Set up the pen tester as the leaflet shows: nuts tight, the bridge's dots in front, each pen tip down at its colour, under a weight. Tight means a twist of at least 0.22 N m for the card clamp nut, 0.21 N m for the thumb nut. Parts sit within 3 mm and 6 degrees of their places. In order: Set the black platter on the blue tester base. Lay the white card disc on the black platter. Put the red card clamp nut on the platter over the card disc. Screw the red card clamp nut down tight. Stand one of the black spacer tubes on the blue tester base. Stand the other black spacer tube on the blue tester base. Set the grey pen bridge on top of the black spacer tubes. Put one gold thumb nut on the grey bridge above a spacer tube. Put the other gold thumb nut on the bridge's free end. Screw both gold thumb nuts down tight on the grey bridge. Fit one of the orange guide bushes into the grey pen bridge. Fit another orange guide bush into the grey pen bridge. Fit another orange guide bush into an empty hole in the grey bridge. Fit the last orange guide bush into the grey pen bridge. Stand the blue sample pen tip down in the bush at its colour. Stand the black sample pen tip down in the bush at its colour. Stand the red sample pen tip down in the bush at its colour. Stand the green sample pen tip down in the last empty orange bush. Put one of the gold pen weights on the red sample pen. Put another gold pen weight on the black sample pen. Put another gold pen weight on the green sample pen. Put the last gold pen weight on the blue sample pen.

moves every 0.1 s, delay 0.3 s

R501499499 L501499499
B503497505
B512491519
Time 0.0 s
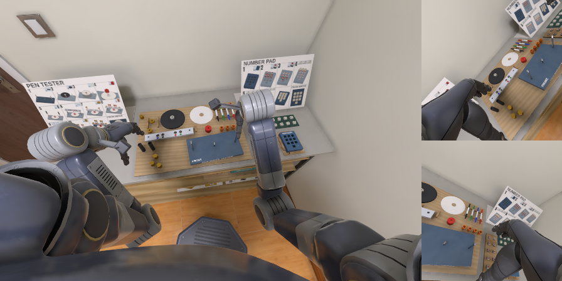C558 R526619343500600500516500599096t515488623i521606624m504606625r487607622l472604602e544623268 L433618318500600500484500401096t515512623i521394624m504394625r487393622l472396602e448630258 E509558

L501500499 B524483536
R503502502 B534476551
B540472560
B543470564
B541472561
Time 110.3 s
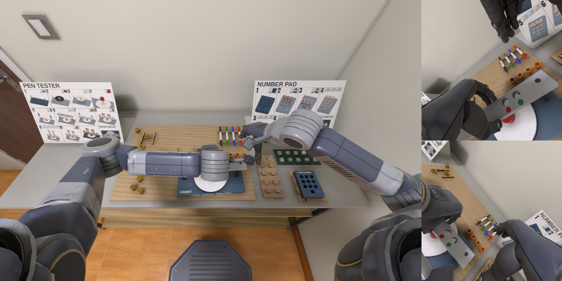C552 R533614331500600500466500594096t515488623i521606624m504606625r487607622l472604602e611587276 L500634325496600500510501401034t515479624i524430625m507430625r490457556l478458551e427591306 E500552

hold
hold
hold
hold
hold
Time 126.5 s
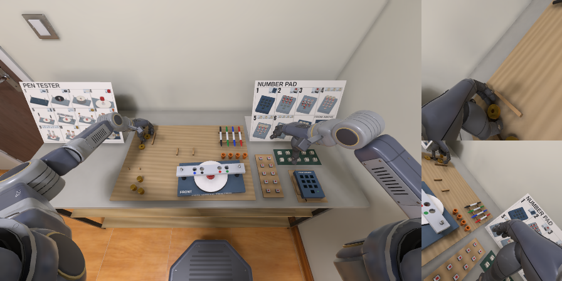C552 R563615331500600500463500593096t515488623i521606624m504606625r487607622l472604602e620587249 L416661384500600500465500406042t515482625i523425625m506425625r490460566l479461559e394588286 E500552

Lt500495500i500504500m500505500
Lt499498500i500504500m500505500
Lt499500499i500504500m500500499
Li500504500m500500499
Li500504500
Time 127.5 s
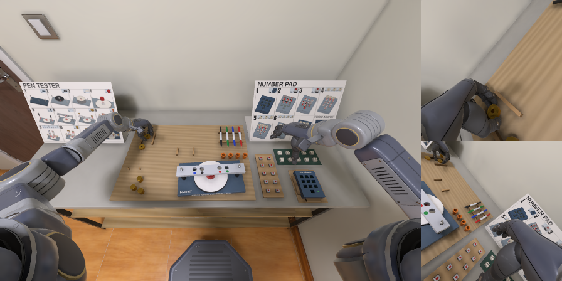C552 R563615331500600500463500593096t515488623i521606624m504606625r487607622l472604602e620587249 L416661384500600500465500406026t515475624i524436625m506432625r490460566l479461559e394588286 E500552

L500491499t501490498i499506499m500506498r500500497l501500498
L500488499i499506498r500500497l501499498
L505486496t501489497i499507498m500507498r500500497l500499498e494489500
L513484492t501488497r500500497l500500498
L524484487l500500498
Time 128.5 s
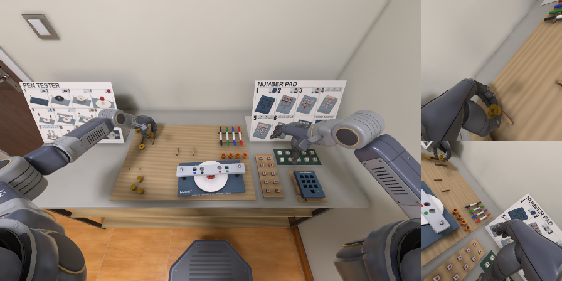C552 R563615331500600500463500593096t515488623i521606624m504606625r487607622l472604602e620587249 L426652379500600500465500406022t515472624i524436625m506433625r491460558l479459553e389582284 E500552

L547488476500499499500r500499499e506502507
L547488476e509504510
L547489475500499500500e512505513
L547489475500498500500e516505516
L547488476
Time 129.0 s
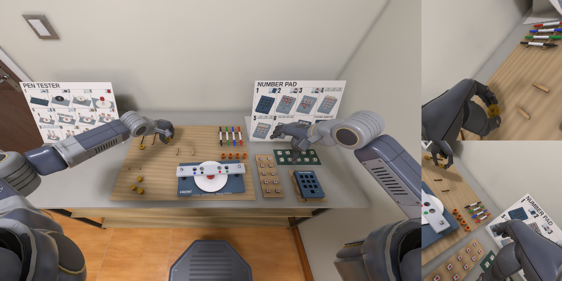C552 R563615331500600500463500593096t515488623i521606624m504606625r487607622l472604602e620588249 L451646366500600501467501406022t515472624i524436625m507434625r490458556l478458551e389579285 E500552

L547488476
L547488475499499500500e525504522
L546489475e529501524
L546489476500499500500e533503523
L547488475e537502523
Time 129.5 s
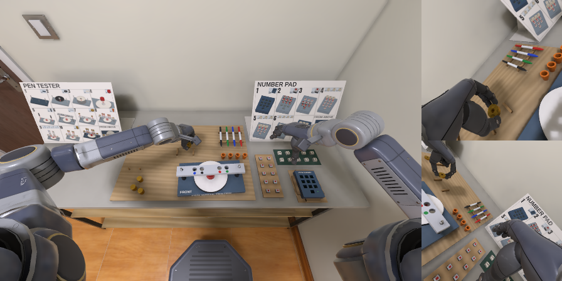C552 R563615331500600500463500593096t515488623i521606624m504606625r487607622l472604602e620588249 L474641354500600501469501405022t515472624i524436625m507434625r490458556l478458551e397582293 E500552

L547488475e540501522
L546488476e543500520
L544489476500499500500e545499517
L541490478e544497514
L536491481e539497510
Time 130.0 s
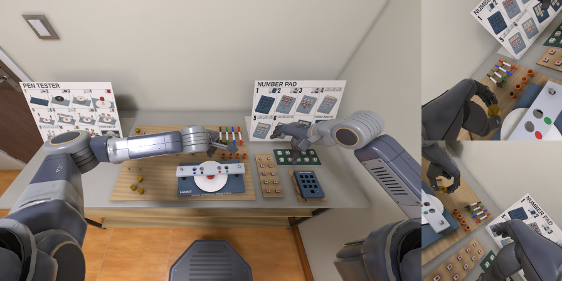C552 R563615331500600500463500593096t515488623i521606624m504606625r487607622l472604602e620587249 L503634340500600500470500405022t515472624i524436625m507434625r490458556l478458551e416583306 E500552

L530493483t502483495r500499499e533498506
L522496487e524500503
L513501492e515501501
L506503496
L502501497
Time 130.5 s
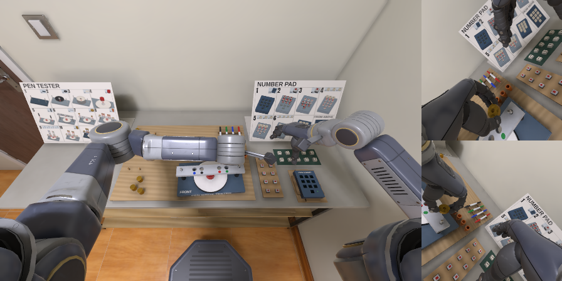C552 R563615331500600500463500593096t515488623i521606624m504606625r487607622l472604602e619588249 L524629329500600500471500404022t515472624i524436625m507434625r490458556l478458551e437582312 E500552

hold
hold
hold
hold
hold
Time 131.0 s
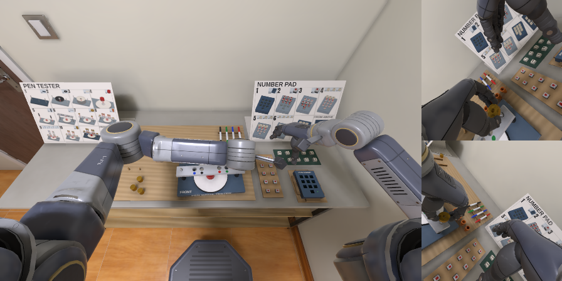C552 R563615331500600500463500593096t515488623i521606624m504606625r487607622l472604602e619588249 L528630327500600500471500404022t515472624i524436625m507434625r490457556l478458551e442582313 E500552

L498500499
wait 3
L499500499
L499503500
L499505500500500499500
L498505499499500499500
L498504499
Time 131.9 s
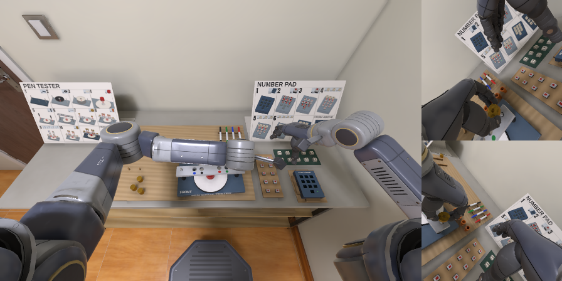C552 R563615331500600500463500593096t515488623i521606624m504606625r487607622l472604602e619588249 L528630327500600500471500404022t515472624i524436625m507434625r490457556l478458551e442582312 E500552

L499504499
L499504499
L499504499
L499504500
L499504499
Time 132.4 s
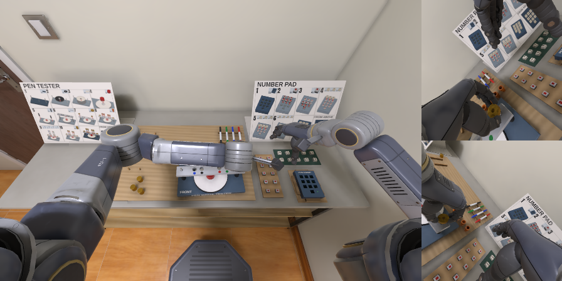C552 R563615331500600500463500593096t515488623i521606624m504606625r487607622l472604602e619588249 L528633327501600499471500404022t515472624i524436625m507434625r490457556l478458551e441584312 E500552

L499503499
L499504499
L500504499
L500504499
hold
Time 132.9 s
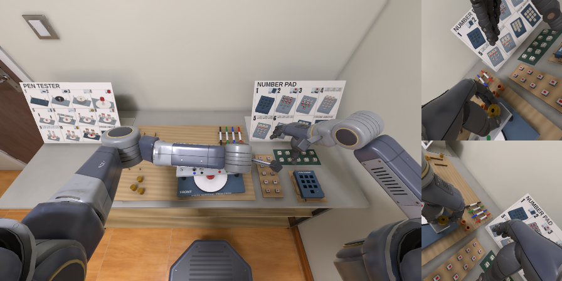C552 R563615331500600500463500593096t515488623i521606624m504606625r487607622l472604602e619588249 L528636327501600499471500404022t515472624i524436625m507434625r490457556l478458551e441585311 E500552

hold
Lt501486496i499505498m500506498
Lt500495499i499502500m500502500
Lt500501500i500499500m500499500
Lt500502500i500498500m500498500
Lt500502500i500497500m500497500
Lt501503500i500496500m500496500
Lt500507500i500491500m500492500r500501502l500500502
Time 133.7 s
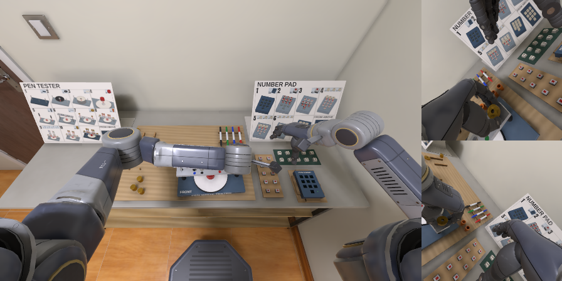C552 R563615331500600500463500593096t515488623i521606624m504606625r487607622l472604602e619588249 L528637327501600500471500404025t515474625i524436625m506433625r490457556l478458551e441586311 E500552

Lt500506500i500492500m500495500r500502506l501502505
Li500494500m500497500r500501504l501503505
Lr500501507l500502505
Ll500500503
L499498499l500500502
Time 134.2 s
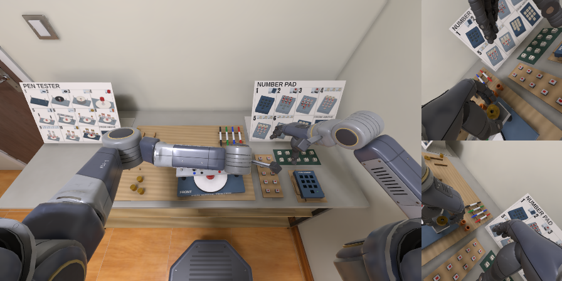C552 R563615331500600500463500593096t515488623i521606624m504606625r487607622l472604602e619588249 L528637327501600499471500404039t515481625i524427625m506425625r490458558l478459553e441586311 E500552

L498496499r500500502l500500502
L493491501e496494502
L487486503l501500501e488491503
L474489508e474494499
L460496512e460498493
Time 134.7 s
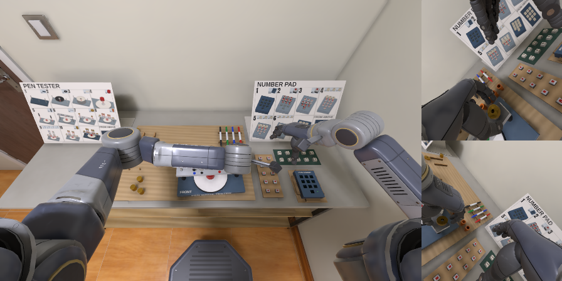C552 R563615331500600500463500593096t515488623i521606624m504606625r487607622l472604602e619588249 L527636327501600499471499404042t515482624i524425625m506425625r490460566l478461559e441586311 E500552

L452500515e451499488
L449502516500501500500e450498484
L449503516e451497480
L450503516500501500500e453495477
L450505516e457496474
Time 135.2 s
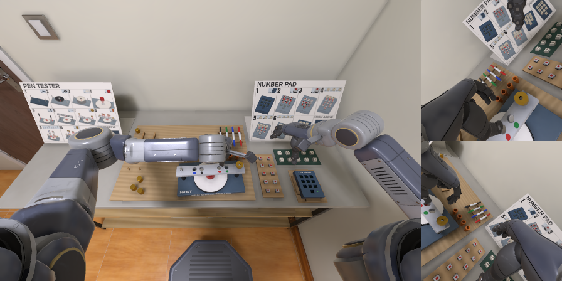C552 R563615331500600500463500593096t515488623i521606624m504606625r487607622l472604602e619588249 L509633333501600499471500404042t515482624i524425625m506425625r490460566l479461560e424583309 E500552

L449508516e461496472
L449510516500501500500e466496471
L450511517e469495471
L451512516501501500500e474494473
L451513516
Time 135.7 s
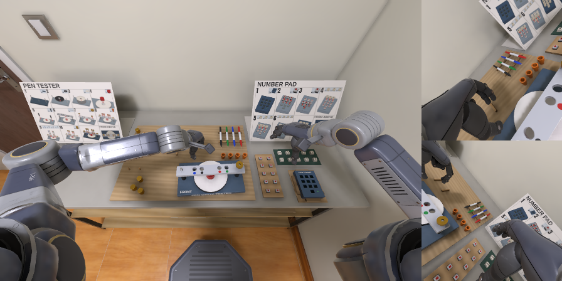C552 R563615331500600500463500593096t515488623i521606624m504606625r487607622l472604602e620588249 L482636343501600499469500405042t515482624i524425625m506425625r490460566l479461560e399581296 E500552

L451512516500501501500
L451512516
L451512516500501500500e488491484
L451513515e490490487
L450512516e492490490
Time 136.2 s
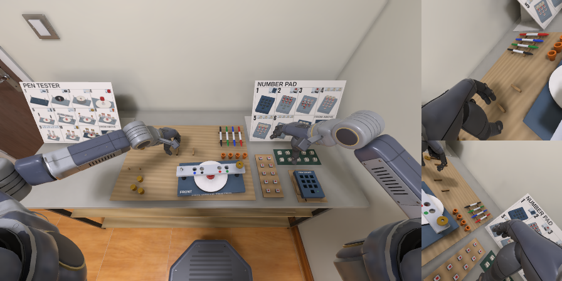C552 R563615331500600500463500593096t515488623i521606624m504606625r487607622l472604602e620588249 L455643352500600500467500405042t515482624i524425625m506425625r490460566l479461560e385578281 E500552

L451512516
L454511515500501500500
L459511513
L465509511
L472508508
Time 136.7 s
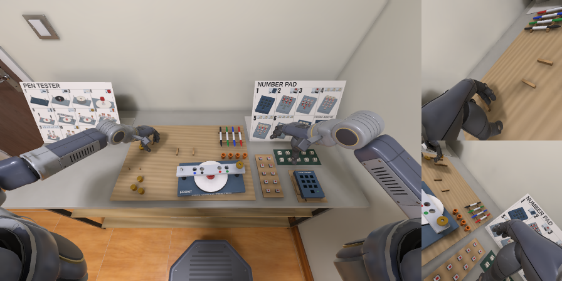C552 R563615331500600500463500593096t515488623i521606624m504606625r487607622l472604602e620588249 L428650361500600499467500406042t515482624i524425625m506425625r490460566l479461560e380574274 E500552

L481507505e502506500
L488506503501500501500
L494504501
hold
hold
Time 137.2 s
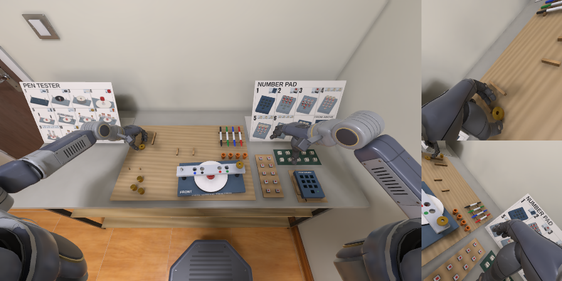C552 R563615331500600500463500593096t515488623i521606624m504606625r487607622l472604602e620588249 L413655367501600499466500406042t515482624i524425625m506425625r490460566l479461560e381579272 E500552

hold
hold
L501499499
L502499500
hold
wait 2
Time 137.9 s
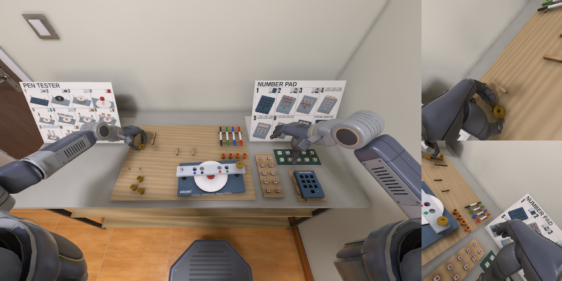C552 R563615331500600500463500593096t515488623i521606624m504606625r487607622l472604602e620588249 L412656367500600500466500406042t515482624i524425625m506425625r490460566l479461560e381579272 E500552

L501505498
L502511498
L502512498
L500509499
L500505499
hold
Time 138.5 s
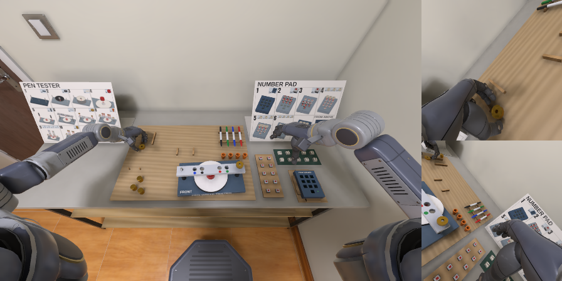C552 R563615331500600500463500593096t515488623i521606624m504606625r487607622l472604602e620588249 L413659367500600500466500406042t515482624i524425625m506425625r490460566l479461560e382581273 E500552

hold
Lt500495500i500503500m500504500
Li500504500
Lt500495500i500504500m500504500
Lt500495500i500504500m500504500
Lt500496500i500504500m500504500
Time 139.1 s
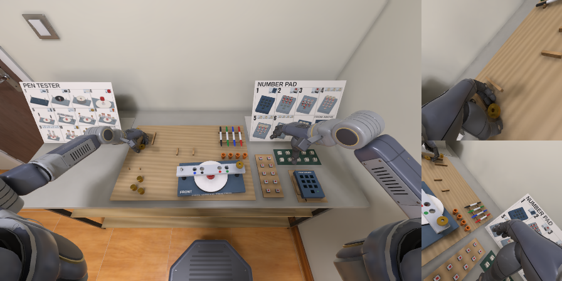C552 R563615331500600500463500593096t515488623i521606624m504606625r487607622l472604602e620588249 L413661367500600500466500406040t515481625i524426625m506426625r490460566l479461560e383583273 E500552

Lt500495500i500504500m500504500
Lt500495500i500504500m500504500
Lt500500499i500504500m500499500
Lt500499499i500499500m500501500
Lt500492498i499502499m500504499r500500499l500500499
